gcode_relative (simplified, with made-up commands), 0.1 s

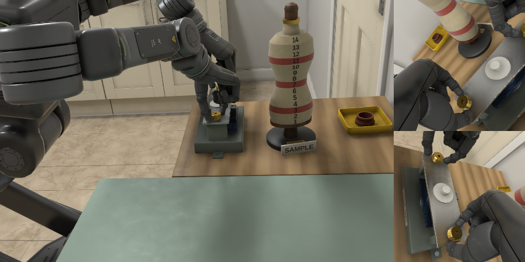R 465 -83 97, -1 -1 -100, 62 78 -1, 14, tips 15 26 125, 15 67 125, 7 44 69, -10 40 63, -21 39 58. L 465 75 99, 0 0 -100, -95 32 0, 14, tips 15 -27 124, 15 -68 125, 6 -44 70, -10 -40 62, -21 -39 56. Base. Camera 559 -919 518, -15 86 -48, 99 11 -10

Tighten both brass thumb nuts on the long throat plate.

T1 G91 G1 X-0.7 Y0.2 Z-0.2 A0.2 B0.1 C8.1 S14.6
T1 M100 (ring) 0.1 -0.2 1.7
T1 M100 (little) -0.3 -0.3 1.2
T2 G91 G1 X0.3 Y-0.3 Z-0.7 A0.2 B0.3 C8.3 S14.3
T2 M100 (middle) 0.1 0.6 1.4
T2 M100 (little) -0.4 0.4 1.2
